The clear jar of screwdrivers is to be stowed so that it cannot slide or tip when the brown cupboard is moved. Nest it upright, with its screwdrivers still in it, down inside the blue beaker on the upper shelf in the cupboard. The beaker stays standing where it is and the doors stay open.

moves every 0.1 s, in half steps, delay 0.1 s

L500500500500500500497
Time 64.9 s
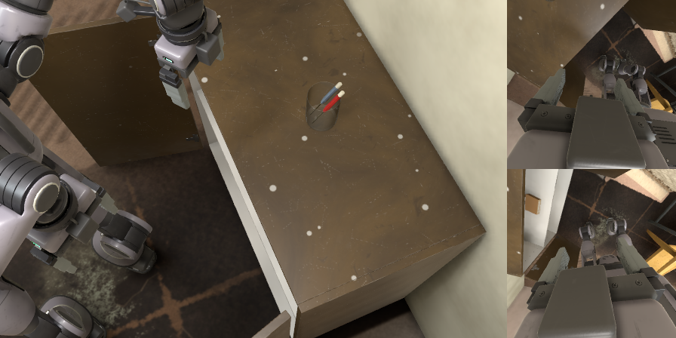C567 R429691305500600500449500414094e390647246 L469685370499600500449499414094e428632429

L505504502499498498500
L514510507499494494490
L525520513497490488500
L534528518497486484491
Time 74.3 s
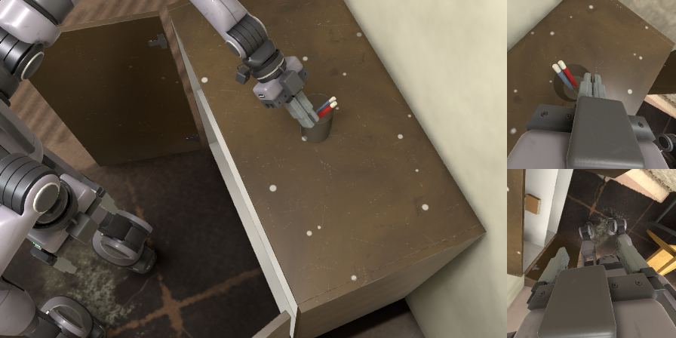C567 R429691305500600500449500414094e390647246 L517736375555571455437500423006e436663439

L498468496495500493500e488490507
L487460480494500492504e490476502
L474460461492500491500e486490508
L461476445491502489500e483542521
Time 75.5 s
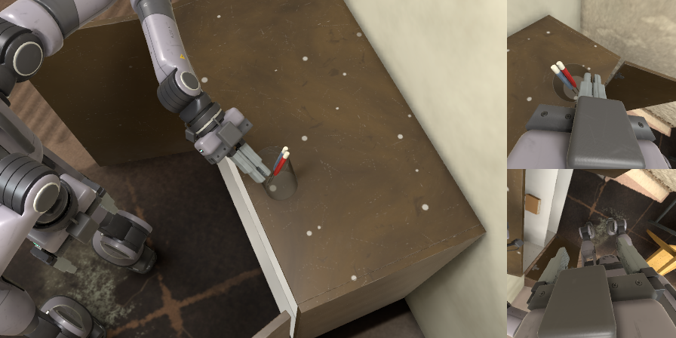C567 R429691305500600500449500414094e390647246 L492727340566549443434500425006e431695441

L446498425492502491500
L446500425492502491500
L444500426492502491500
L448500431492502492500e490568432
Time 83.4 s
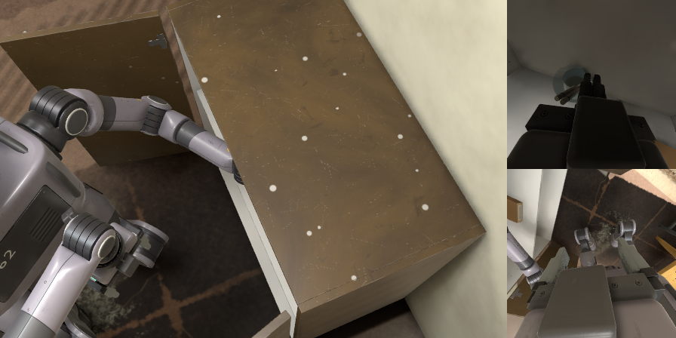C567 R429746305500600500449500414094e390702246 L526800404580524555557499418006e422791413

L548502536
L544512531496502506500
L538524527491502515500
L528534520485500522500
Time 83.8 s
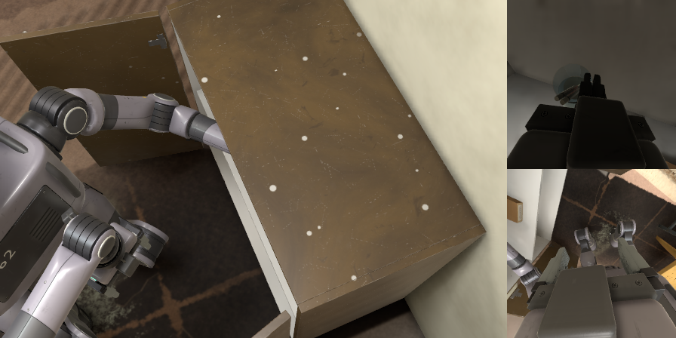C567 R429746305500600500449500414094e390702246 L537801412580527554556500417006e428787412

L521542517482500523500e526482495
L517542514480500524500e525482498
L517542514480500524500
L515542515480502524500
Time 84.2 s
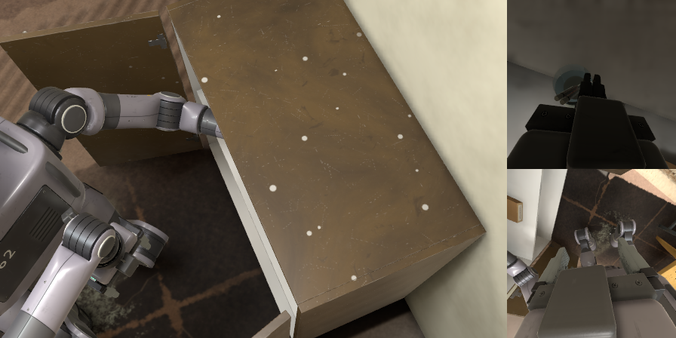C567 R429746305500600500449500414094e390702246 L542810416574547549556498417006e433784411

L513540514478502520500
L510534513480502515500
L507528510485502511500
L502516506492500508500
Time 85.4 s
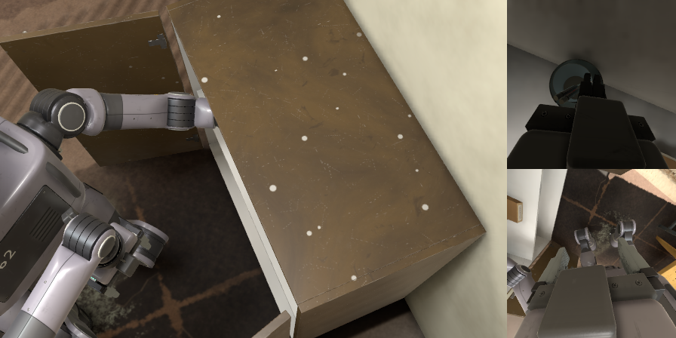C567 R429746305500600500449500414094e390702246 L547824422562570536557491418006e441779408

L501524502498500501500
L500516500
L499512498
L500510500
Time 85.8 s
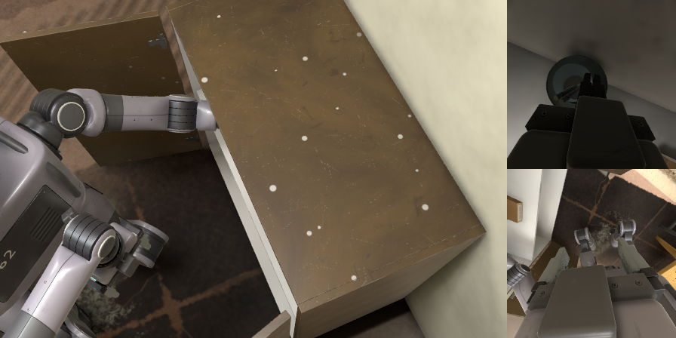C567 R429746305500600500449500414094e390702246 L547829422562571535557491418006e442779406

hold
hold
L498504501500500500510
L498504501500500500508
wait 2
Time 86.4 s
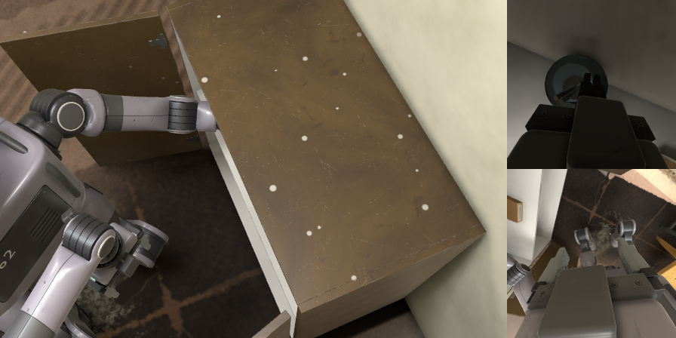C567 R429746305500600500449500414094e390702246 L547829422562570535557491418005e442779406

L500498500
L500484500
L497470499
L492458497502500499500
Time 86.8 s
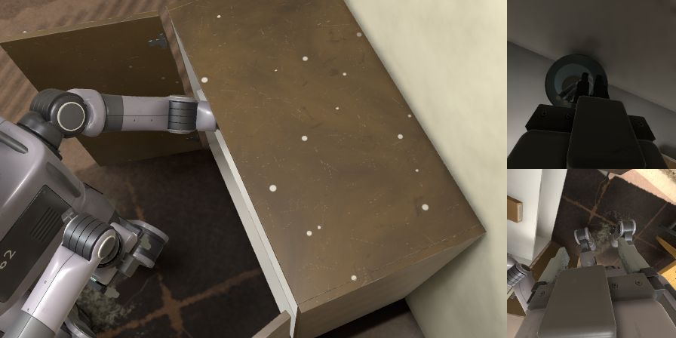C567 R429746305500600500449500414094e390702246 L547828422562570535557491418013e441779406

L484452489504500498500
L466458478512500493500
L446468467519500489510
L433478457521498489500e445530524
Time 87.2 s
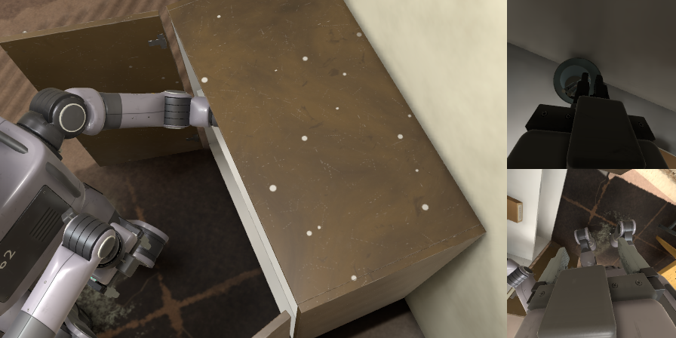C567 R429746305500600500449500414094e390702246 L542819419564567538556493418013e436781411

L429482452519498488531
L423490448513500490500
L422494446509500492538
L426498449508500492500
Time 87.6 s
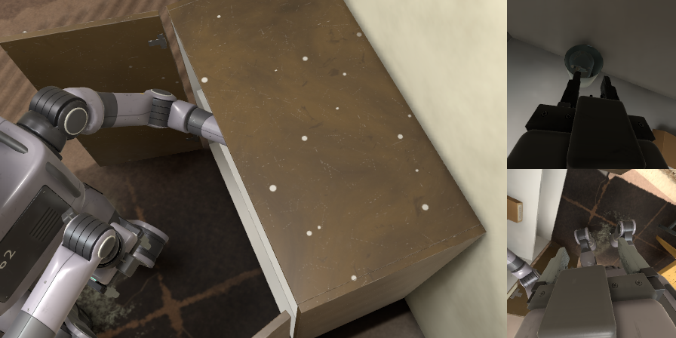C567 R429746305500600500449500414094e390702246 L526814409569556546556499417045e424788415

L434500454504500494507
L450500465502498495500
L469500479503498497500
L484502489
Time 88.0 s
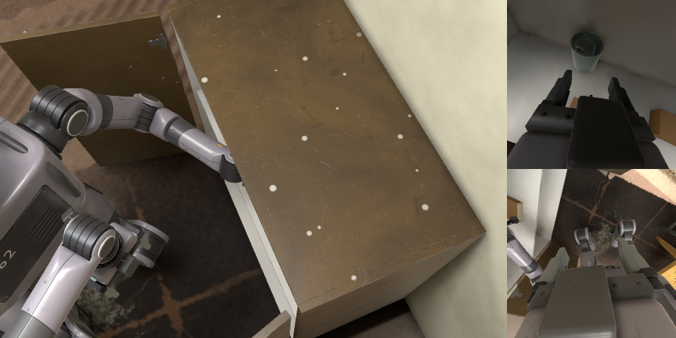C567 R429746305500600500449500414094e390702246 L512814399571551548557499418070e415793415

hold
hold
hold
hold
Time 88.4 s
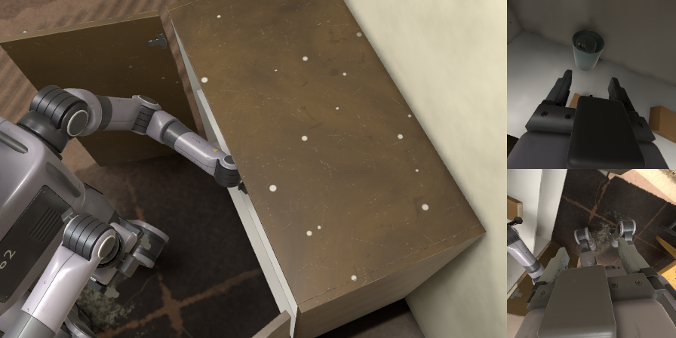C567 R429746305500600500449500414094e390702246 L510814398571550549557500418070e414793414

hold
hold
hold
hold
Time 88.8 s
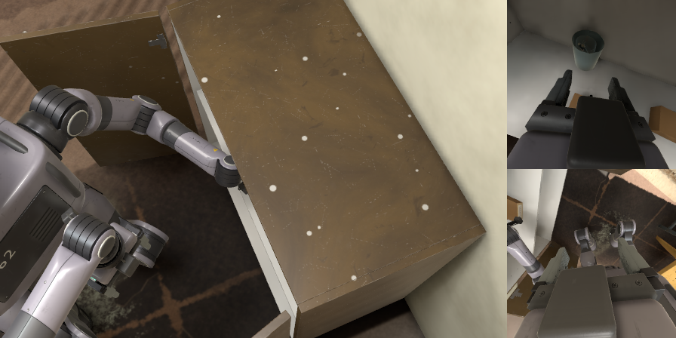C567 R429746305500600500449500414094e390702246 L510814398571550549557500418070e414793414

hold
hold
hold
hold
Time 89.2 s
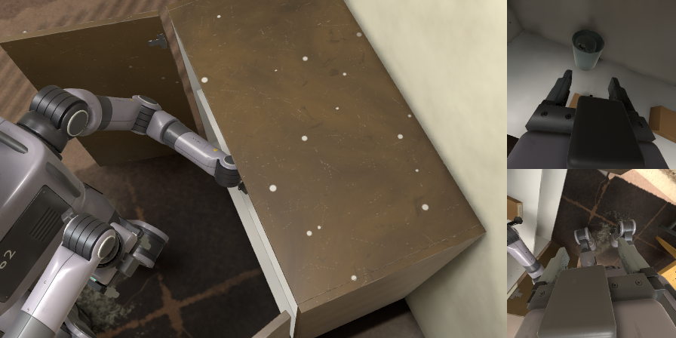C567 R429746305500600500449500414094e390702246 L510814398571550549557500418070e414793414

done
